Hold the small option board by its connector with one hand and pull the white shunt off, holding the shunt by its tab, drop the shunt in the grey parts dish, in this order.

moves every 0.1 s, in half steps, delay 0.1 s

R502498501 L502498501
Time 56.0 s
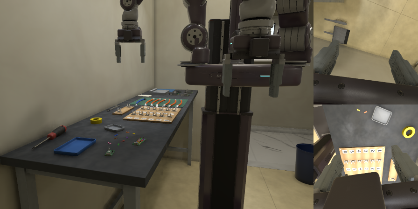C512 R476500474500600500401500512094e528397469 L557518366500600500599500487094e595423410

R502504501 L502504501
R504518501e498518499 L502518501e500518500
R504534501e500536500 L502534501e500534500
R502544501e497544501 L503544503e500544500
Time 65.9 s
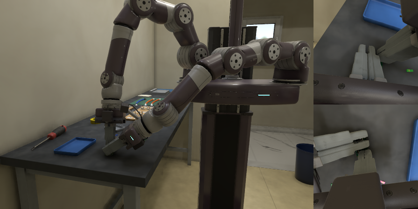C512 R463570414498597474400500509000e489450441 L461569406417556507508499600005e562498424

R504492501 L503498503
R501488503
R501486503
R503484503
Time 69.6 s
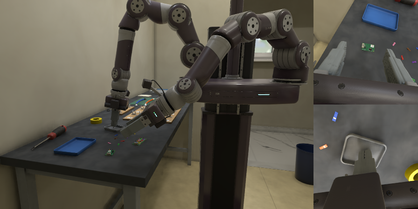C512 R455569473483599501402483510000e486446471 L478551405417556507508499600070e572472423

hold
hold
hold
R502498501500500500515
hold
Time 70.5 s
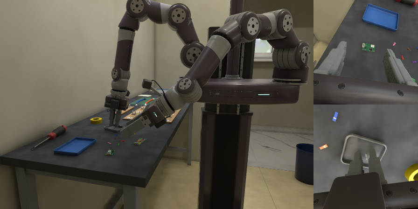C512 R455569473483599501402483510015e486445471 L478551405417556507508499600070e572472423

R506454500500500500518
R506460500 L502498501
R506466500
R504468501
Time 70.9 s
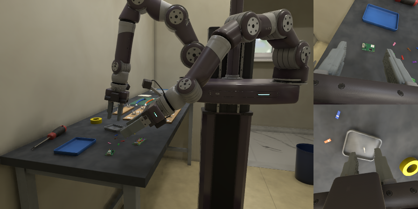C512 R456561473483599501402483510033e487438471 L478551405417556507508499600070e572472423

R504468501
R506468500
R508466501500502500537
R508462501
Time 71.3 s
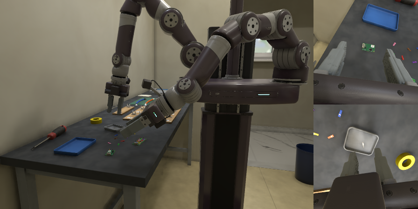C512 R456552473482598500402482510033e491429471 L478551405417556507508499600070e572472423

R506466500
R504482501
hold
hold
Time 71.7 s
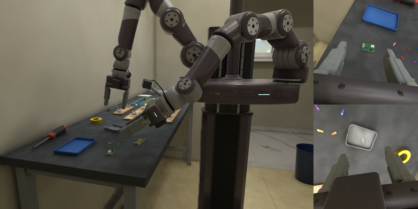C512 R457547473483598501402483511070e494427471 L478551405417556507508499600070e572472423

hold
hold
hold
hold
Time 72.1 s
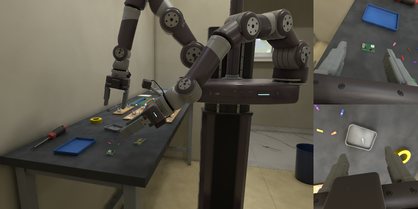C512 R457547473483599501402483511070e494427471 L478551405417556507508499600070e572472423

hold
hold
hold
hold
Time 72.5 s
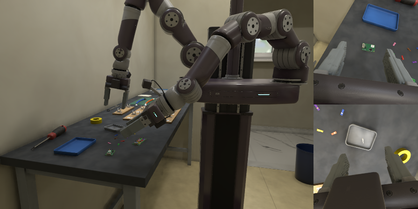C512 R457547473483599501402483511070e494427471 L478551405417556507508499600070e572472423

hold
hold
hold
hold
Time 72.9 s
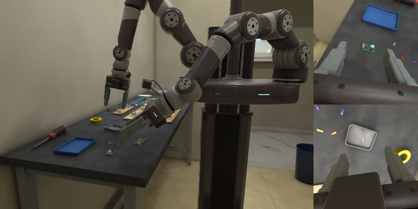C512 R457547473483599501402483511070e494427471 L478551405417556507508499600070e572472423

done
